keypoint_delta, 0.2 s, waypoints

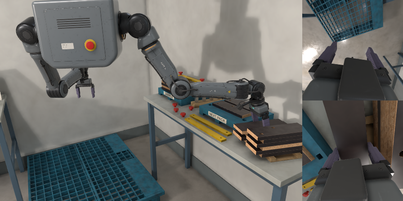R 535 559 1120, 26 97 4, 15 0 -99, 88. L -486 524 1625, 0 100 0, 100 0 -6, 94. Base. Camera 1501, -2 34 94, 100 5 0

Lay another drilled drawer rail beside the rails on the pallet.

R500492500501500490499500510 L500500500 B500500500
